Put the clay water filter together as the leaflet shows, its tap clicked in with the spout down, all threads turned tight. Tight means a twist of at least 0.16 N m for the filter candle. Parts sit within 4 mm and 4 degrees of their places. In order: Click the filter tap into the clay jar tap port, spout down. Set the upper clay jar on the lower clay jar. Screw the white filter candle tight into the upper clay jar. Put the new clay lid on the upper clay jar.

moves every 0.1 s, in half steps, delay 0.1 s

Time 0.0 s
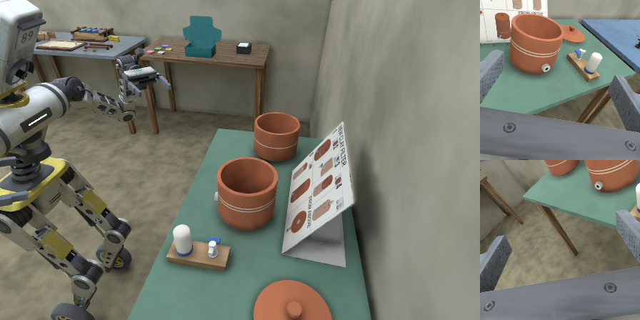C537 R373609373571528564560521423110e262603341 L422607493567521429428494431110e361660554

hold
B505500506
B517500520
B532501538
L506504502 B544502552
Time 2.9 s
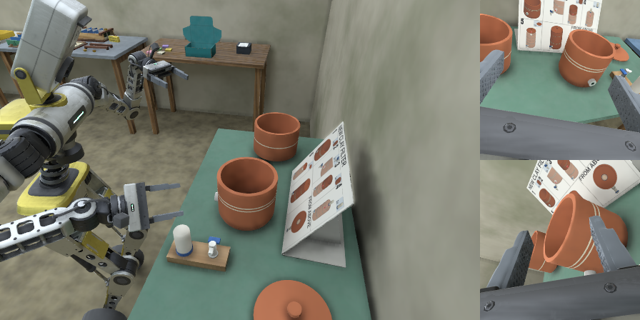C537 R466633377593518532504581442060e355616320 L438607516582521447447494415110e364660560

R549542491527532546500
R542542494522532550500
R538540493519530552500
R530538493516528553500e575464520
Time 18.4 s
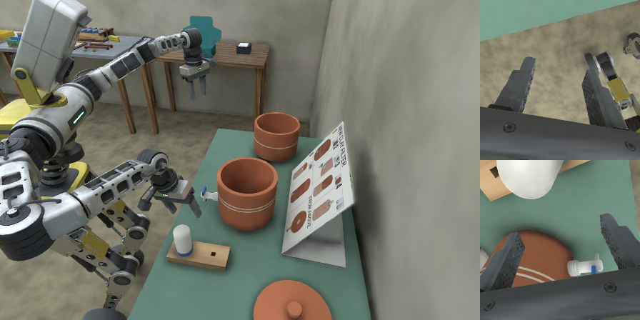C537 R460660390519598507406516531080e400607334 L457623516503600498445500416050e399590559

R493476445487482527500 L478564574502488504500e460534543
R494488465490488515500 L480560554502494501500
R496496483496494507500 L485546533502496501500
L491530521
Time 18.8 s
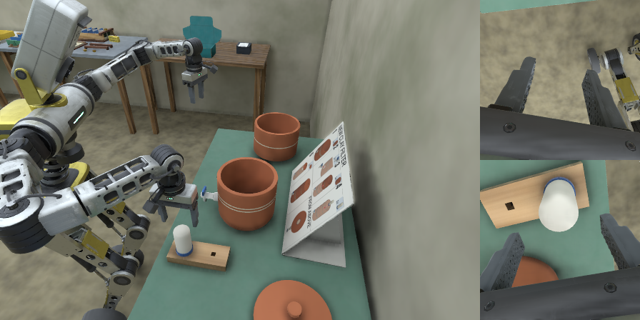C537 R458656379501600501402501519080e401605335 L453635530501600500452500412050e392596565

L496512509
hold
hold
hold
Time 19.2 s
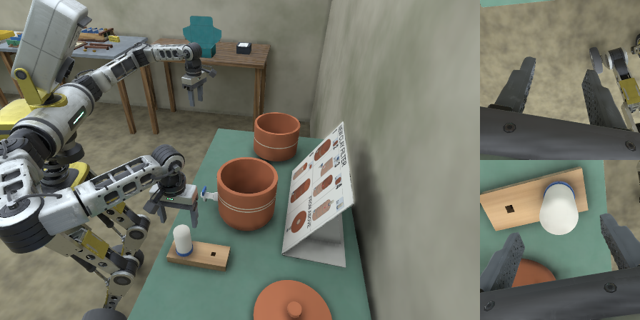C537 R458655379500600500402500518080e401605335 L452638533500600500453500412050e390598567

R500500500
hold
R501512498
R501528498
R500546500
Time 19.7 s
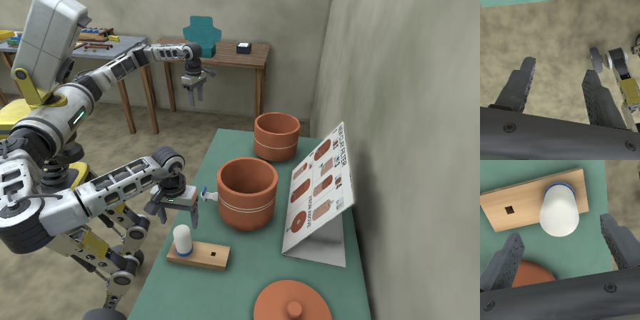C537 R458658379500600500402500518080e401606335 L452638533500600500453500412050e390598567

R500558500
R501558498 L500502500
R500552500
R500540500
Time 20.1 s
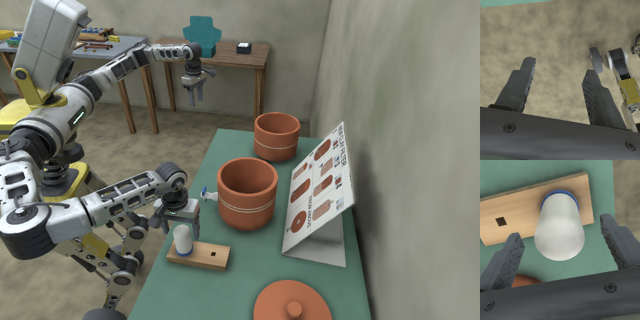C537 R458669379500600500402500518080e401609335 L452638533500600500453500412050e390598567

R500526500
R500514500
hold
R500500500
